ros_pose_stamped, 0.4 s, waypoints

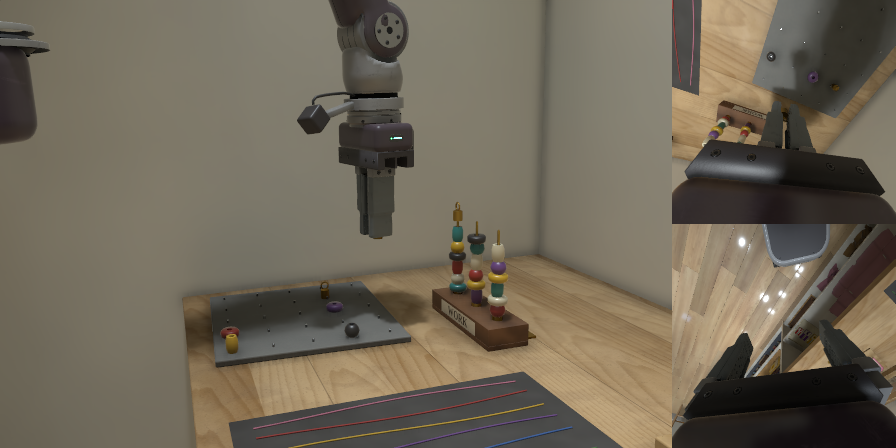R 326 -126 221, 0 0 -100, 0 100 0, 94. L 269 533 127, -1 0 -100, -83 56 0, 11. Base. Camera 590 -124 291, -49 85 -21, 87 49 -4
right_pose: {position: {x: 0.3262, y: -0.1257, z: 0.2209}, orientation: {x: 0.000, y: -1.000, z: 0.001, w: 0.001}}
right_gripper: {position: 0.0940}
left_pose: {position: {x: 0.2689, y: 0.5333, z: 0.1273}, orientation: {x: 0.470, y: -0.882, z: 0.000, w: 0.005}}
left_gripper: {position: 0.0109}
base: {forward: 0.0000, left: 0.0000, turn_left: 0.000}

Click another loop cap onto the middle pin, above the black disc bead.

right_pose: {position: {x: 0.3261, y: -0.1259, z: 0.2209}, orientation: {x: 0.000, y: -1.000, z: 0.000, w: 0.000}}
left_pose: {position: {x: 0.3429, y: 0.5613, z: 0.1649}, orientation: {x: 0.531, y: -0.847, z: 0.003, w: 0.003}}
left_gripper: {position: 0.0002}
